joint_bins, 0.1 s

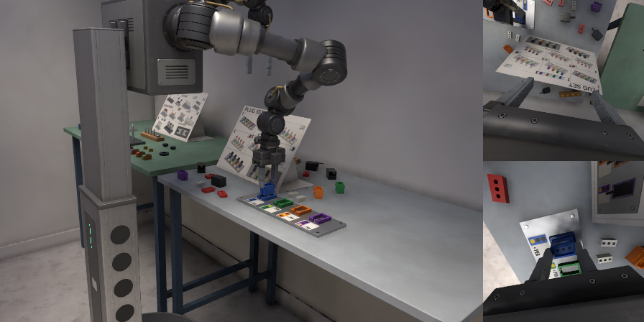R joints 78 27 -125 115 -55 -25 -100, 370 -205 65, 0 2 -100, 100 6 0, 43. L joints 115 7 -100 89 -84 24 171, 524 61 424, 0 0 -100, 0 100 0, 110. Torso joints 915. Base. Camera -499 -1238 503, 57 78 -26, 81 -59 2

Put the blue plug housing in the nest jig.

127 128 128 126 129 128 127 78 128 128 128 128 128 128 128 255 128 128 128 128
